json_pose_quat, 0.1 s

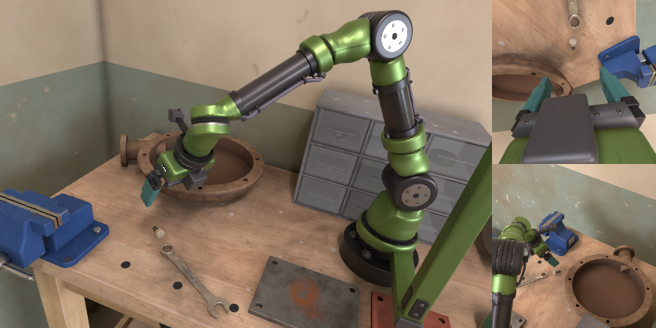R 454 173 147, 44 -21 -87, 44 90 0, 94. Camera 176 658 542, 22 -84 -50, -94 -33 13
{"arm": {"position": [0.454, 0.173, 0.147], "rotation": [0.245, 0.221, 0.942, -0.055], "gripper": 0.094}}

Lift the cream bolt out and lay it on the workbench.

{"arm": {"position": [0.453, 0.174, 0.154], "rotation": [0.230, 0.217, 0.947, -0.051]}}
